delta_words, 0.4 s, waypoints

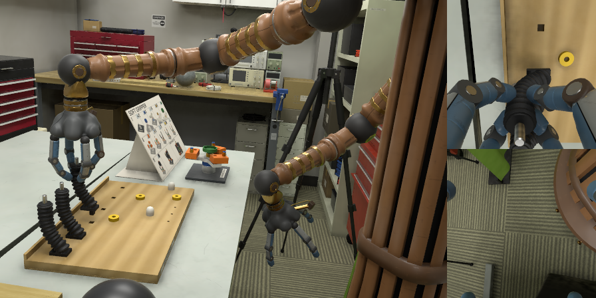R 289 691 1278, 43 85 30, -66 52 -54, 195, tips 0 -110 179, 109 0 179, 0 109 179, -109 0 179. L -376 404 1049, 0 100 0, 77 0 64, 27, tips 0 22 178, 23 0 179, 0 -24 178, -24 0 179. Base. Camera 1311, 2 28 96, 100 -7 0

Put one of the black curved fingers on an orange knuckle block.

R right 0i500500500m500500500r500500500 L right 65 up 57 away 134 cw 1 close 15t500482490i472500483m500526485r527501484 B500500500
